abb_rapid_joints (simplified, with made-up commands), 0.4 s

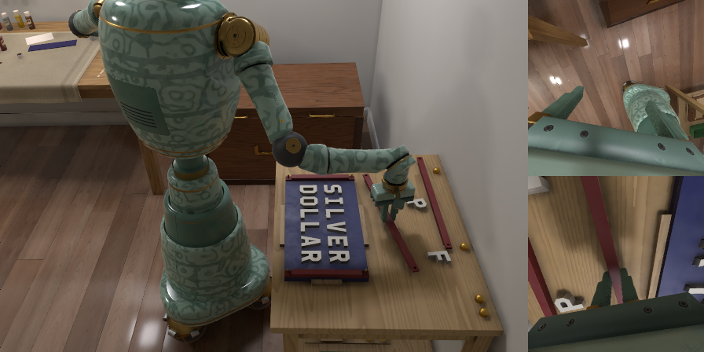R joints -32 36 54 74 80 -99 -65, 76 -684 30, 0 0 -100, -67 74 0, 17. L joints 23 67 -46 108 87 -89 61, 349 383 73, 0 0 -100, 0 -100 0, 110. Torso joints 418. Base. Camera -925 -943 1055, 62 43 -65, 53 -84 -5
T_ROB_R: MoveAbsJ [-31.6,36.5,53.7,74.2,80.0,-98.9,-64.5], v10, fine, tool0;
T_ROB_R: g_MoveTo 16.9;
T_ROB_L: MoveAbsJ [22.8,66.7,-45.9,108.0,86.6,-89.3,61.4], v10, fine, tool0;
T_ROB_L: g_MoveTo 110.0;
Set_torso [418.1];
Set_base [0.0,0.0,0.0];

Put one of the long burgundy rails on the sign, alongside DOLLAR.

T_ROB_R: MoveAbsJ [-44.5,26.1,59.5,96.7,86.4,-105.5,-52.0], v300, fine, tool0;
T_ROB_R: g_MoveTo 0.0;
T_ROB_L: MoveAbsJ [22.9,66.6,-45.9,108.0,86.7,-89.4,61.4], v10, fine, tool0;
